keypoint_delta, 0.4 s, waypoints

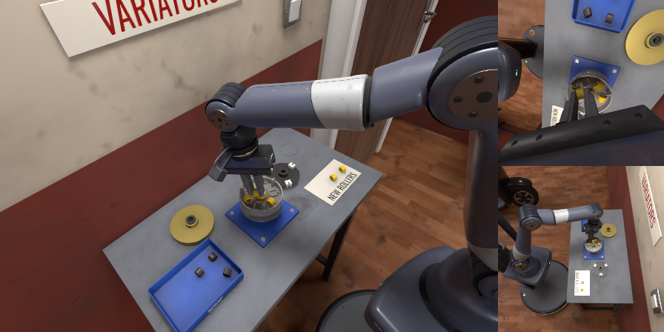R -13 477 396, 17 99 -4, -95 17 25, 14. Camera 631, -4 71 70, 100 6 0

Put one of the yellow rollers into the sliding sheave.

R501514500486502504512497497
